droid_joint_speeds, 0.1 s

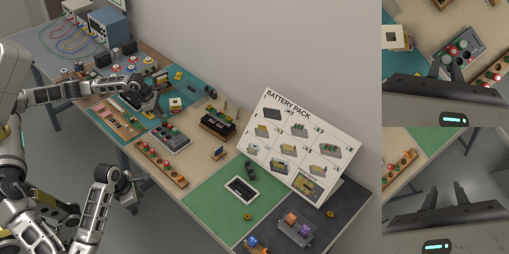R joints 46 62 -28 126 -116 103 51, 431 -298 154, 43 -3 -90, -11 -99 -2, 40. L joints 68 22 -53 65 -122 76 2, 650 136 83, 42 -25 -87, -50 -87 1, 24. Torso joints 394. Base. Camera 318 -967 1186, 27 64 -71, 92 -39 1

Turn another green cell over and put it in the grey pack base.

[-0.02, 0.01, 0.01, 0.01, 0.00, 0.00, 0.00, 0.63, -0.01, 0.00, -0.02, 0.02, -0.03, -0.01, 0.01, 0.87, 0.001, 0.000, 0.000, 0.00]
